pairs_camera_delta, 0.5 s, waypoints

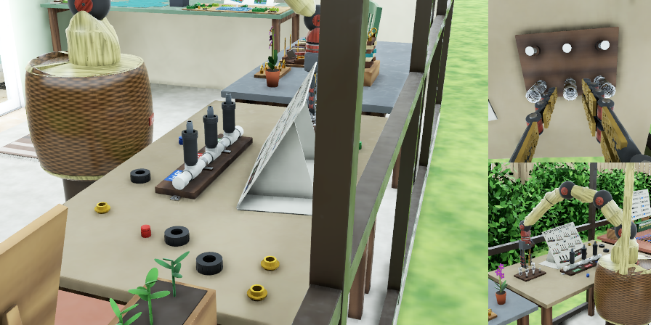R 225 -182 1885, 1 93 38, 34 -36 87, 42. Base. Camera 633, -1 -92 -38

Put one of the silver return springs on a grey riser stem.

rotation rx=+0.1 ry=+0.0 rz=-0.1 grip=-24 | base forward=+0 left=+0 turn_left=+0.0
